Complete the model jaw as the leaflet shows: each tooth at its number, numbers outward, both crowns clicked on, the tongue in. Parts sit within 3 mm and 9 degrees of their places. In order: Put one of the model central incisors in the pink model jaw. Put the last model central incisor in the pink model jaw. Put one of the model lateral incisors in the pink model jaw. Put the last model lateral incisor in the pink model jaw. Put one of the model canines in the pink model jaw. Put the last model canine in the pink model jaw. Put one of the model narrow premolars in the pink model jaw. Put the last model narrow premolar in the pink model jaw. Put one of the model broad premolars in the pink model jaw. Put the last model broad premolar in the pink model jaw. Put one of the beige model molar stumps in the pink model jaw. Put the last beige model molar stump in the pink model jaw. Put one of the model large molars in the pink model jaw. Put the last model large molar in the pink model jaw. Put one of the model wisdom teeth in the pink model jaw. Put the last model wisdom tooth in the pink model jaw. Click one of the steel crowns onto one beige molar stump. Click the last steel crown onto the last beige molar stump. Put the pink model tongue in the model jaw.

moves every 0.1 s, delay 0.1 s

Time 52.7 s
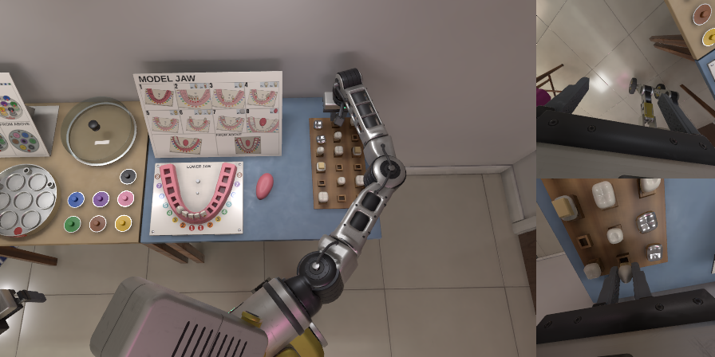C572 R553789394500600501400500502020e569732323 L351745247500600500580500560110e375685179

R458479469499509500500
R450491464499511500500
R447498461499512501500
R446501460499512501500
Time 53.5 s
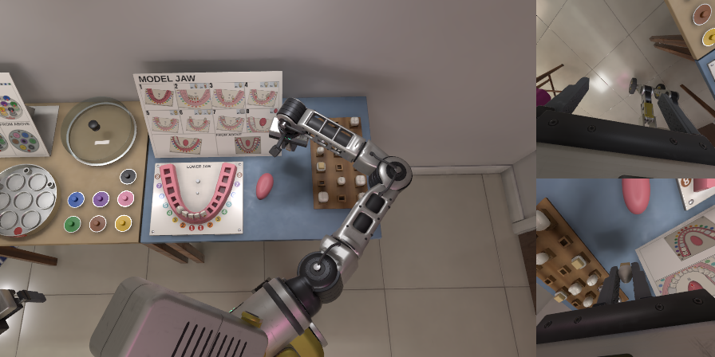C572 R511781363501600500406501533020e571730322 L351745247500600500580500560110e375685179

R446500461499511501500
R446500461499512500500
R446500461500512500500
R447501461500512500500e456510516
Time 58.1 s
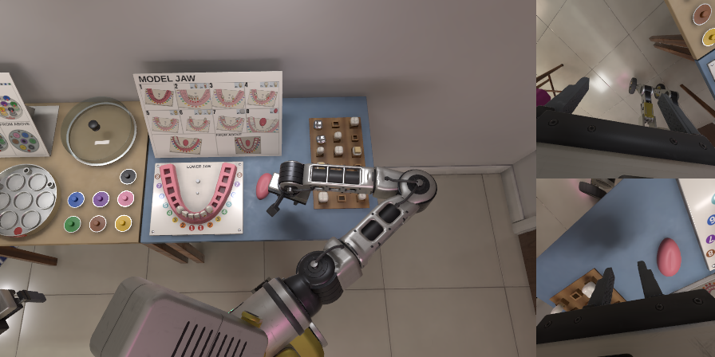C572 R516787326500600500406500535038e585722308 L351745247500600500580500560110e375685179

R564500506500488499500
R563500506500488499500
R563500505500488499500
R562501505500488500500
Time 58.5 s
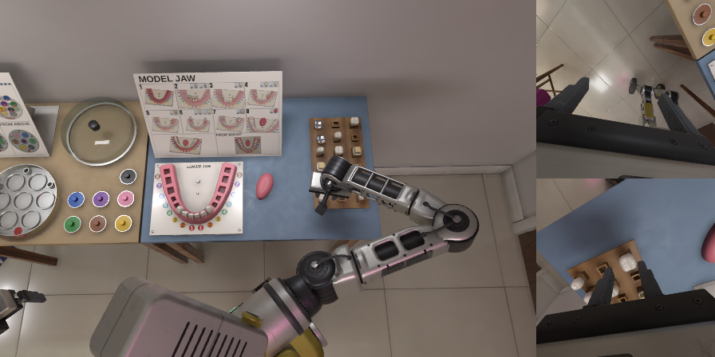C572 R544787328500600500402500518038e596708284 L351745247500600500580500560110e375685179

R555505505500489500500e503494473
R542511504500491499500
R526513503500494499500
R511511501
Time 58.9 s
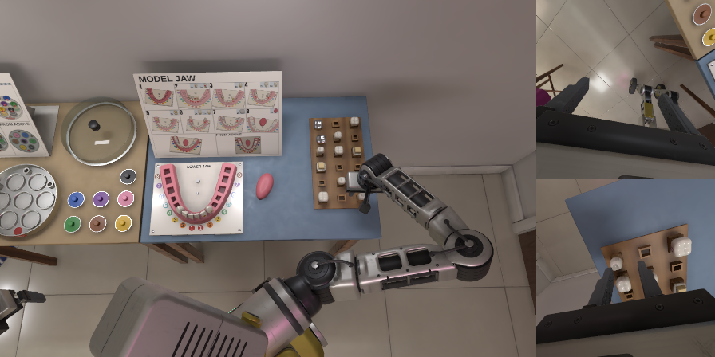C572 R567790330500600500400500502038e597704271 L351745247500600500580500560110e375685179

R502506500
R500502500
hold
hold
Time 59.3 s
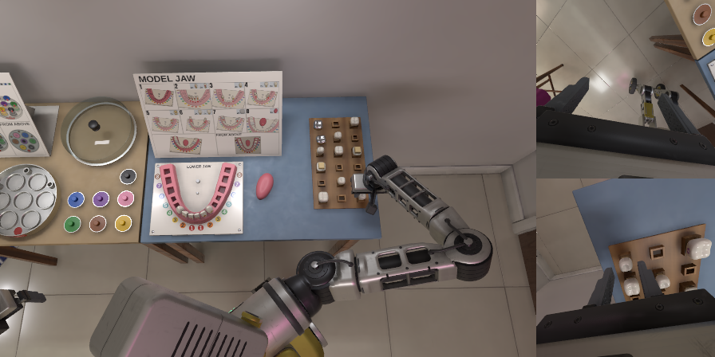C572 R570793330500600500400500500038e597704272 L351745247500600500580500560110e375685179

R499508500
R499516500
R500517500
R500513500
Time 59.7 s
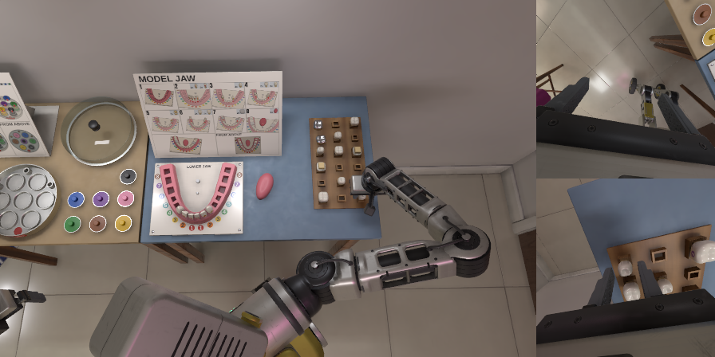C572 R570797330500600500400500500038e597705274 L351745247500600500580500560110e375685179

R501507500
hold
R500501500
R499500499500500500462
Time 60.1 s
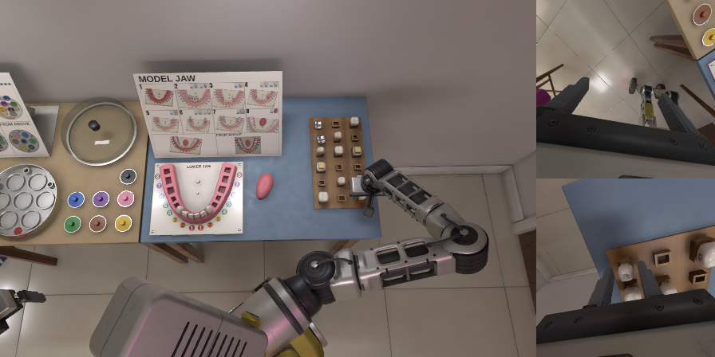C572 R570800330500600500400500500038e597706276 L351745247500600500580500560110e375685179

hold
R500500500
hold
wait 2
R500492500
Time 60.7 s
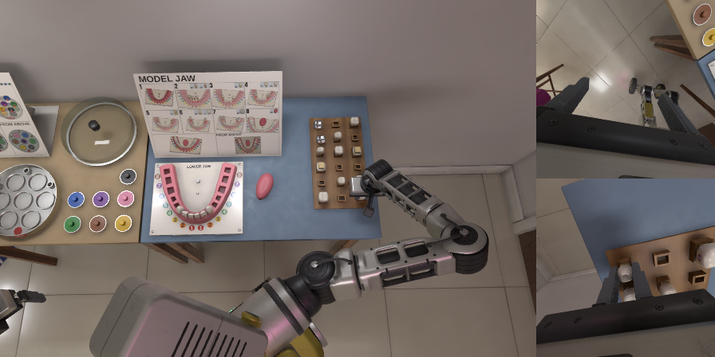C572 R570800330500600500400500500021e597706276 L351745247500600500580500560110e375685179

R499482500500499500500
R494469500500495500500e501498487
R486460500500489500500
R469465499500478500500
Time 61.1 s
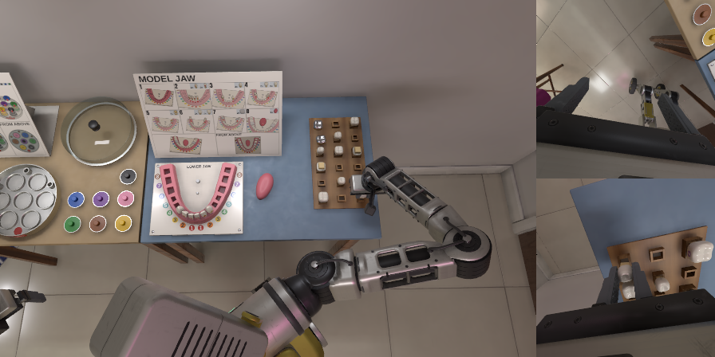C572 R569792330500600500400500497021e597704272 L351745247500600500580500560110e375685179

R453477498499466500500
R443489498499458500500
R440497498499455501500
R438500497500454501500e491525548
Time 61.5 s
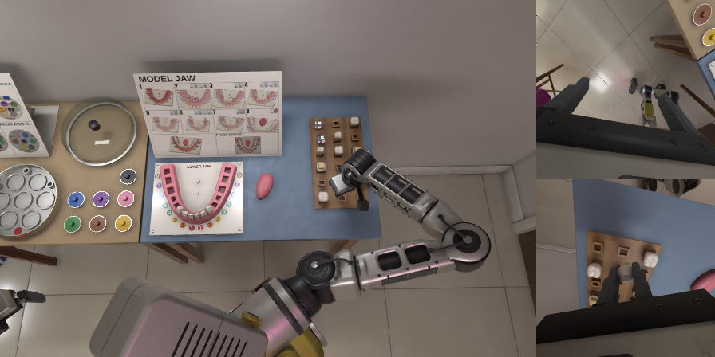C572 R551781329501600500412501452021e596705278 L351745247500600500580500560110e375685179

R438501497500454500500
R438500498500455500500
R438500498500455501500
R438500497500455501500
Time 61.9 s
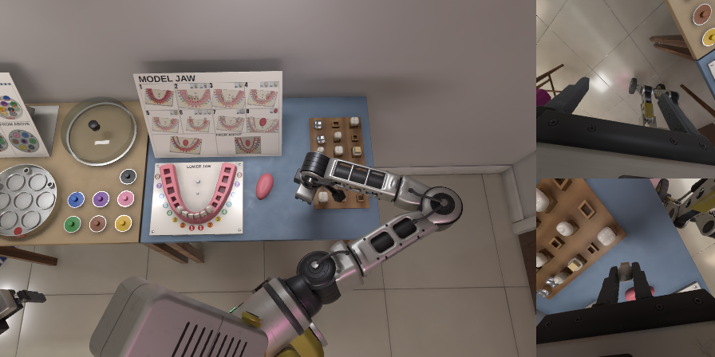C572 R523781328501600500464500407021e589717301 L351745247500600500580500560110e375685179

R438501497500455500500
R438500498500454500500
R438500498500454500500
R438500497500455501500e437518530
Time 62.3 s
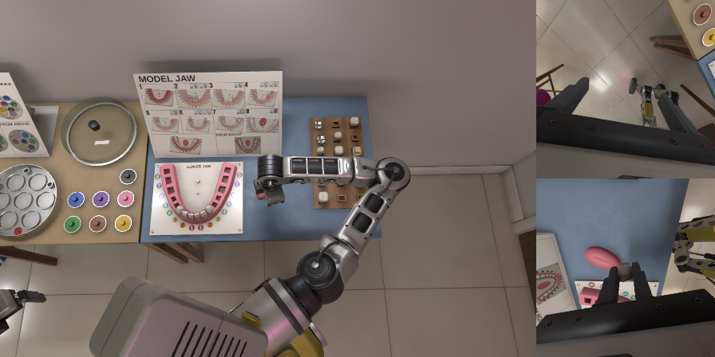C572 R496781328501600500533500406021e568733324 L351745247500600500580500560110e375685179

R438500497500454501500
R437500498500454501500
R438500497500454500500
R438500497500454500500
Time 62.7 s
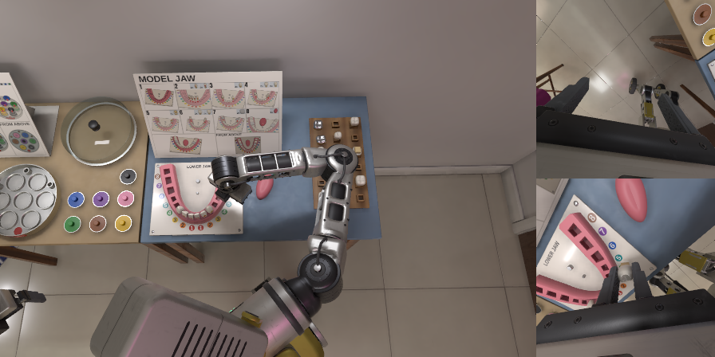C572 R469781327500600500586499449021e539740335 L351745247500600500580500560110e375686179

R438500497500454501500
R439501498500455501500
R442502498500457501500
R453504498500465501500
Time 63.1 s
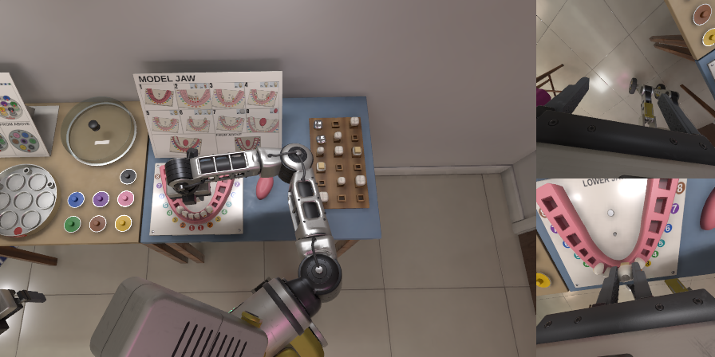C572 R442781326501600500599499516021e512739335 L351745247500600500580500560110e375686179

R467505499500475501500
R483505500500487501500
R494504501500496501500
R499503501500499501500
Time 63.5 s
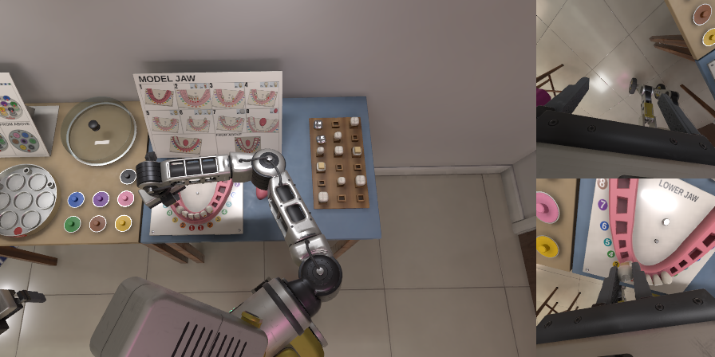C572 R426783325501600500585499553021e497737331 L351745247500600500580500560110e375686179

hold
hold
hold
R500508499
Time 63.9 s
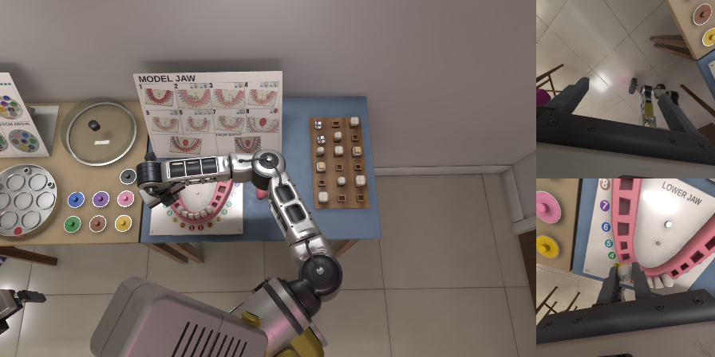C572 R426784326500600500584500554021e497738331 L351745247500600500580500560110e375686179

R500516500
R500519500
R500519500
R500517500
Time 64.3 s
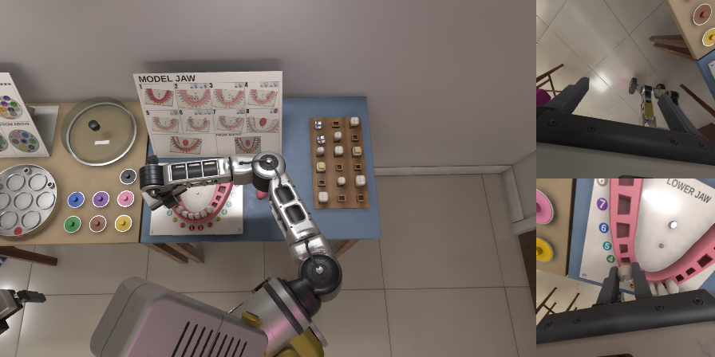C572 R426790325500600500584500554021e498740331 L351745247500600500580500560110e375686179

R500515500
R500512500
R500510500
R500507500
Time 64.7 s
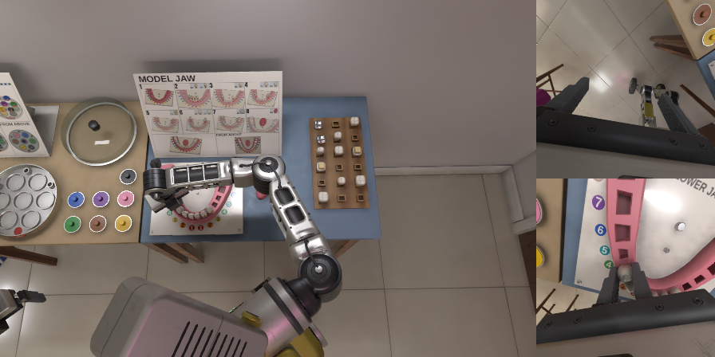C572 R426797325500600500584500554021e498743330 L351745247500600500580500560110e375686179

hold
hold
R500501500500500500510
R500501500500500500508
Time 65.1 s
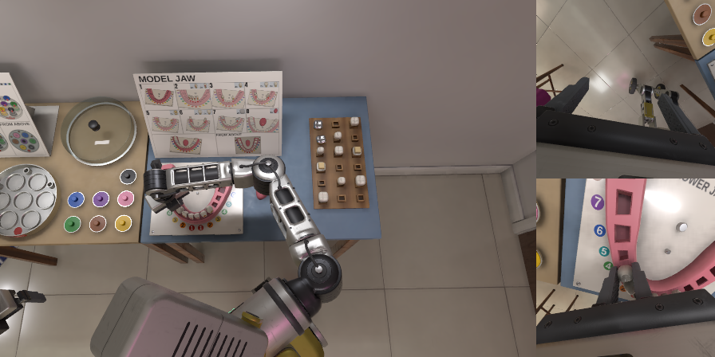C572 R426797325500600500584500554024e498744330 L351745247500600500580500560110e375686179

R500500499
R500492499
R501483500
R505477503500501500500
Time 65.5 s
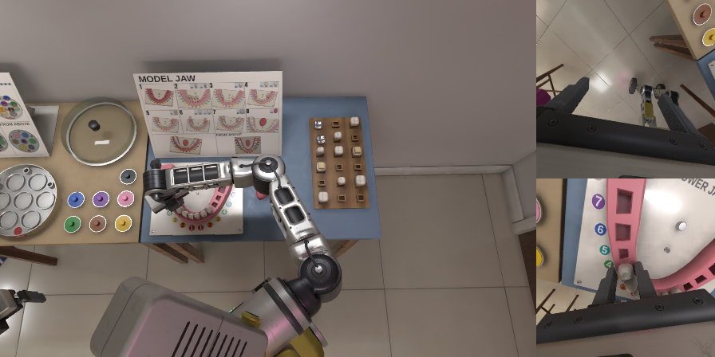C572 R426795325500600500584500554029e498743330 L351745247500600500580500560110e375686179

R513476506500502500509
R529484511500504500500
R544494517500506500500
R554500522500508500500
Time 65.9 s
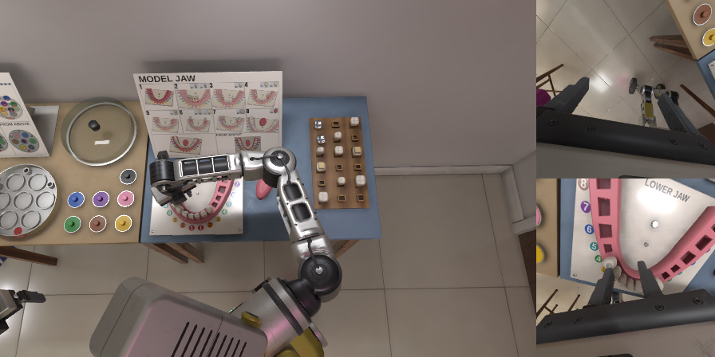C572 R435787329500600500587500550038e505740333 L351745247500600500580500560110e375686179

R559500523500509500500
R560500523499509499500
R560500524499508499500
R560501524500508500500
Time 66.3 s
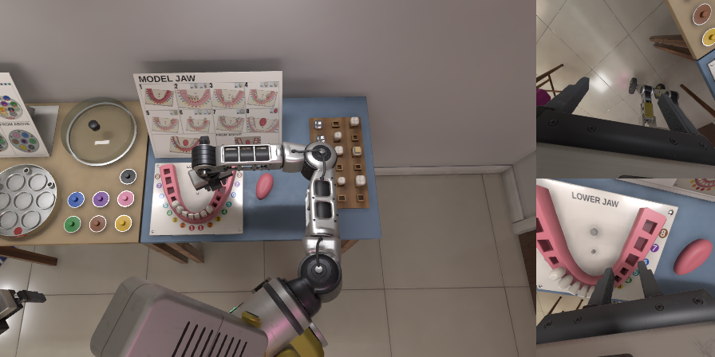C572 R461787339500600500592500538038e530739336 L351745247500600500580500560110e375686179

R560501523500509500500
R560500523500509499500
R560500524500508499500
R560500524500508499500
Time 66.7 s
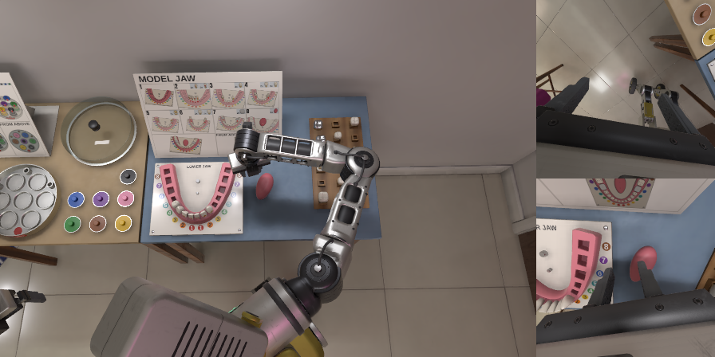C572 R488787349500600500597500526038e555736331 L351745247500600500580500560110e375686179

R560500523500509500500
R560500523500509500500
R560500524500509500500
R559501524500509499500
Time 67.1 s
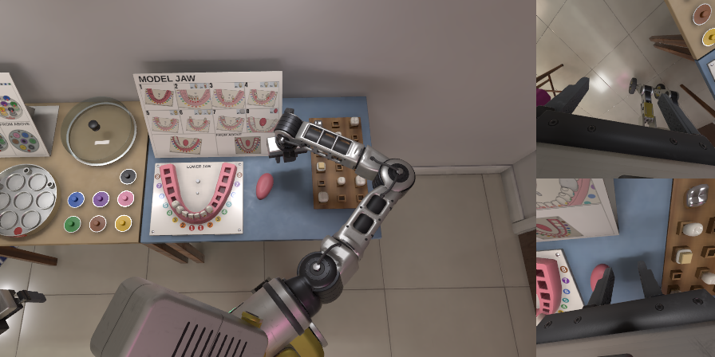C572 R515787359499600500599500513038e573730320 L351745247500600500580500560110e375686179

R557503523500508499500
R547508518500506500500
R534512513500505500500
R518512507
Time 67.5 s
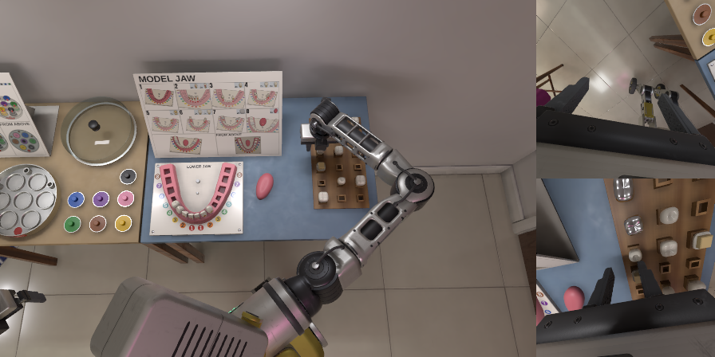C572 R537790368499600500600501502038e582725312 L351745247500600500580500560110e375686179

R506509502
R501505500
hold
hold
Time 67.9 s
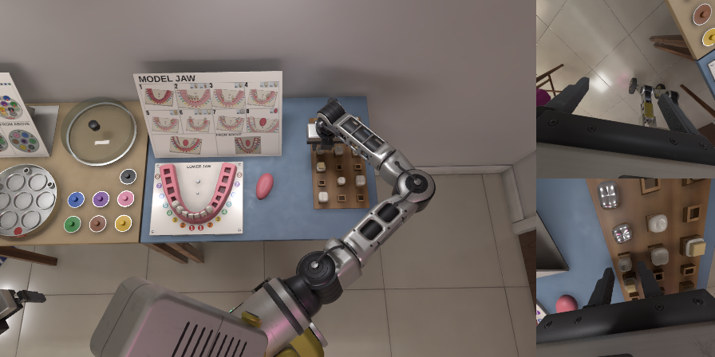C572 R540793369500600500600500500038e582725312 L351745247500600500580500560110e375686179

R499508500
R499516500
R500517500
R500513500
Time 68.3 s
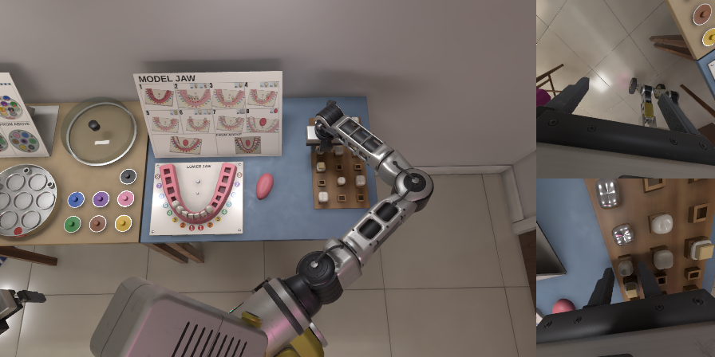C572 R540797369500600500600500500038e582726312 L351745247500600500580500560110e375686179

R500507500
hold
hold
R500500500500500500462
hold
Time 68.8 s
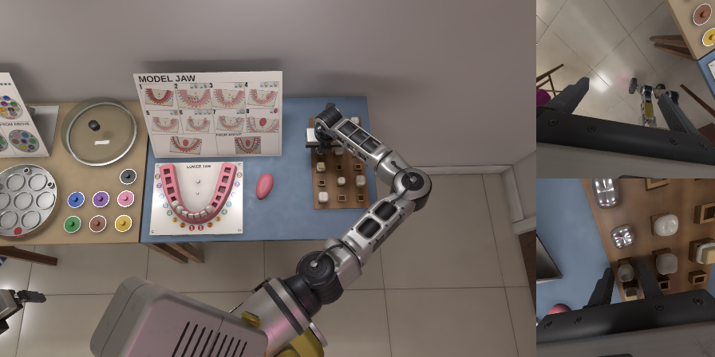C572 R540800369500600500600500500038e581727313 L351745247500600500580500560110e375686179

hold
hold
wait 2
R500492500
R499481499
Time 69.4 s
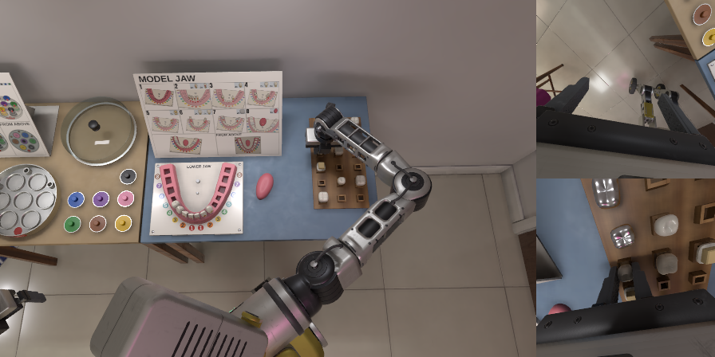C572 R540800369500600500600500500021e581727313 L351745247500600500580500560110e375686179

R494467497500502500500
R485459492500503500500
R470466484500506500500
R456479477500509500500
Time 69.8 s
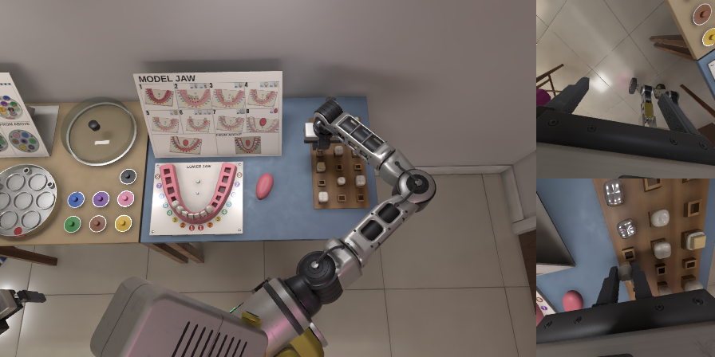C572 R537787367500600500600500498021e582725312 L351745247500600500580500560110e375686179

R447490472499510500500
R443497470499510500500e479509521
R442500470500511500500
R443500470500511500500
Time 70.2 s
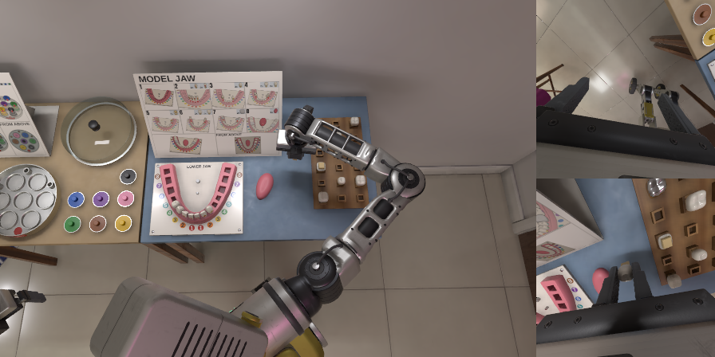C572 R515781356500600500599500484021e576728318 L351745247500600500580500560110e375685179

R443501470499511501500
R443500470500511501500
R443500470500511500500e453512522
R443500470500511500500e446509520
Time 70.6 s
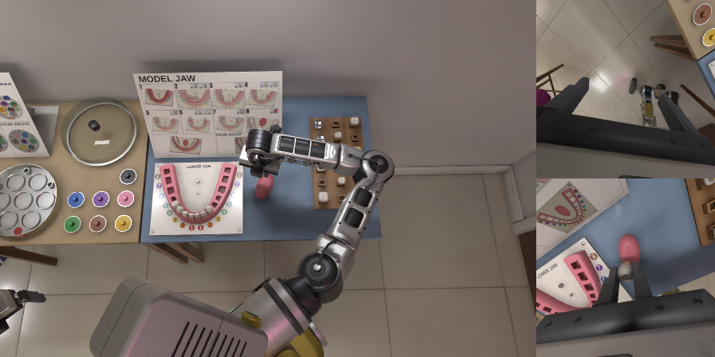C572 R490781343500600500595500467021e560734329 L351745247500600500580500560110e375685179

R443500471500511501500
R445501472500511501500
R455504476500509500500
R468506483500506500500
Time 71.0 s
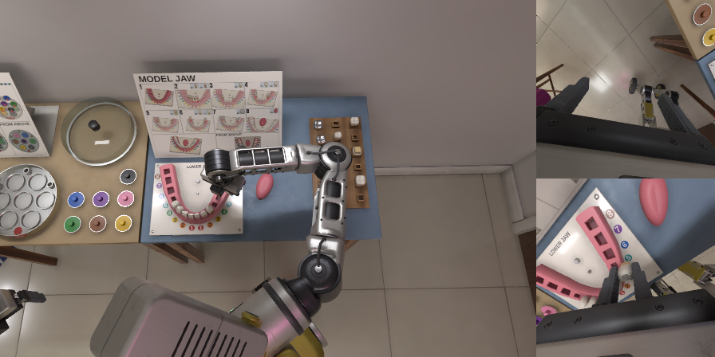C572 R465781330500600500588500452021e535738336 L351745247500600500580500560110e375686179

R484505491500504501500
R495504497
hold
R500501500
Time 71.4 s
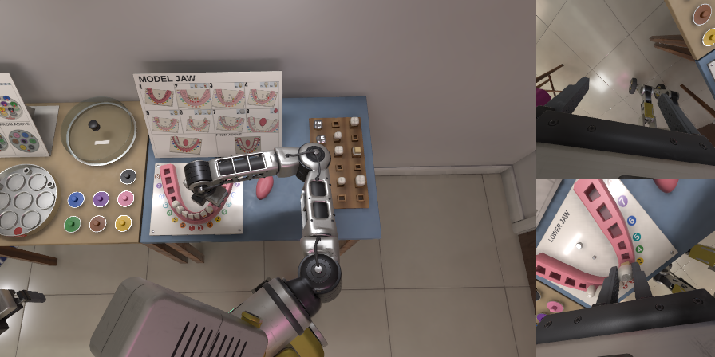C572 R456784325500600500584500446021e526740336 L351745247500600500580500560110e375686179

hold
hold
R500508500
R500516500
